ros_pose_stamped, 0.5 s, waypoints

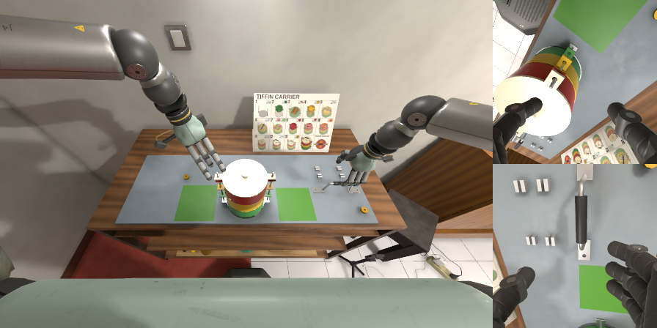R 505 -382 163, 16 7 -98, -99 -4 -16, 75, tips 0 -52 145, 23 42 147, 0 40 147, -23 42 147. L 487 133 286, -2 -22 -98, 86 50 -13, 69, tips 0 44 145, 23 -101 131, 0 -42 147, -23 -102 130. Base. Head 0 52. Camera 131 -1 699, 61 0 -79, 0 -100 0
right_pose: {position: {x: 0.5049, y: -0.3821, z: 0.1627}, orientation: {x: -0.722, y: 0.687, z: -0.032, w: 0.082}}
right_gripper: {position: 0.0746}
right_thumb: {thumb_x: 0.0000, thumb_y: -0.0522, thumb_z: 0.1452}
right_index: {index_x: 0.0230, index_y: 0.0422, index_z: 0.1471}
right_middle: {middle_x: 0.0000, middle_y: 0.0401, middle_z: 0.1468}
right_ring: {ring_x: -0.0230, ring_y: 0.0415, ring_z: 0.1470}
left_pose: {position: {x: 0.4874, y: 0.1334, z: 0.2857}, orientation: {x: 0.489, y: 0.865, z: -0.100, w: 0.047}}
left_gripper: {position: 0.0689}
left_thumb: {thumb_x: 0.0000, thumb_y: 0.0443, thumb_z: 0.1450}
left_index: {index_x: 0.0230, index_y: -0.1006, index_z: 0.1310}
left_middle: {middle_x: 0.0000, middle_y: -0.0424, middle_z: 0.1468}
left_ring: {ring_x: -0.0230, ring_y: -0.1022, ring_z: 0.1296}
base: {forward: 0.0000, left: 0.0000, turn_left: 0.000}
head: {pan: -0.001, tilt: 0.907}

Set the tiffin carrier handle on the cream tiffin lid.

right_pose: {position: {x: 0.5045, y: -0.4161, z: 0.1332}, orientation: {x: -0.701, y: 0.706, z: -0.075, w: 0.072}}
right_gripper: {position: 0.0461}
right_thumb: {thumb_x: 0.0000, thumb_y: -0.0345, thumb_z: 0.1452}
right_index: {index_x: 0.0230, index_y: 0.0277, index_z: 0.1472}
right_middle: {middle_x: 0.0000, middle_y: 0.0281, middle_z: 0.1469}
right_ring: {ring_x: -0.0230, ring_y: 0.0277, ring_z: 0.1471}
left_pose: {position: {x: 0.5052, y: 0.2185, z: 0.2823}, orientation: {x: 0.739, y: 0.651, z: -0.126, w: 0.123}}
left_gripper: {position: 0.0698}
left_thumb: {thumb_x: 0.0000, thumb_y: 0.0449, thumb_z: 0.1450}
left_index: {index_x: 0.0230, index_y: -0.1030, index_z: 0.1286}
left_middle: {middle_x: 0.0000, middle_y: -0.0427, middle_z: 0.1468}
left_ring: {ring_x: -0.0230, ring_y: -0.1025, ring_z: 0.1294}
base: {forward: -0.0001, left: 0.0000, turn_left: 0.000}
head: {pan: 0.001, tilt: 0.907}
